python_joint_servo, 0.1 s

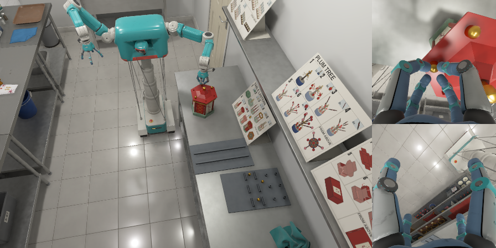R joints 12 144 0 118 -35 78 109, 294 -385 1284, 0 0 -100, 0 100 0, 126, tips 0 -73 123, 72 0 123, 0 72 123, -72 0 123. L joints 66 70 -58 81 -90 93 81, 511 431 1091, 0 -1 -100, 55 84 0, 19, tips 0 16 121, 16 0 120, 0 -16 121, -15 0 120. Torso joints 560. Base. Camera 1868 59 2451, -58 10 -81, 17 99 0
right.servo_j([0.205, 2.520, -0.004, 2.054, -0.618, 1.364, 1.906])
right.gripper.move(0.126)
right.move_thumb(0.000, -0.073, 0.123)
right.move_index(0.072, 0.000, 0.123)
right.move_middle(0.000, 0.072, 0.123)
right.move_ring(-0.072, 0.000, 0.123)
left.servo_j([1.152, 1.227, -1.006, 1.413, -1.575, 1.615, 1.412])
left.gripper.move(0.019)
left.move_thumb(0.000, 0.016, 0.121)
left.move_index(0.016, 0.000, 0.120)
left.move_middle(0.000, -0.016, 0.121)
left.move_ring(-0.015, 0.000, 0.120)
torso.move(0.560)
base.move(0.000, 0.000, 0.000)

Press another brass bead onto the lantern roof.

right.servo_j([0.206, 2.521, -0.003, 2.056, -0.617, 1.363, 1.908])
left.servo_j([1.142, 1.314, -0.981, 1.434, -1.537, 1.639, 1.375])
left.gripper.move(0.023)
left.move_thumb(0.000, 0.019, 0.122)
left.move_index(0.019, 0.000, 0.122)
left.move_middle(0.000, -0.020, 0.122)
left.move_ring(-0.019, 0.000, 0.122)
